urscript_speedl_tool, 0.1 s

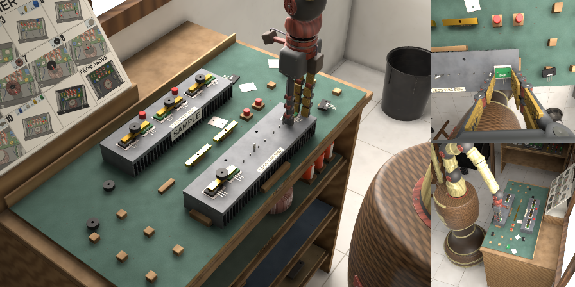R 166 803 1000, 1 100 0, 61 -1 79, 36. Base. Camera 890, -1 67 74, 100 2 0

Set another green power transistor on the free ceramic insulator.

speedl(in_tool([0.000, 0.000, 0.000, 0.00, 0.00, 0.00]), a=5)
rq_move(159)
set_base([0.000, 0.000, 0.00])
